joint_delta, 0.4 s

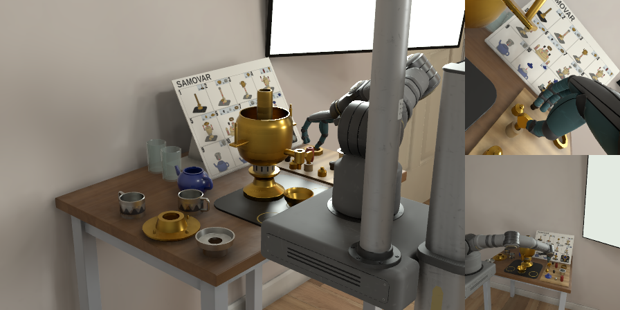R joints -96 -75 -127 66 -4 32 -71, 489 -403 98, 22 4 -97, 97 3 22, 24, tips 13 21 104, 20 57 105, 5 58 105. Torso joints 565. Base. Camera -587 1065 730, 64 -68 -35, -73 -68 -1

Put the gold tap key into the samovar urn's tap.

R467490482479493464520501t500500500i500500500m500500500
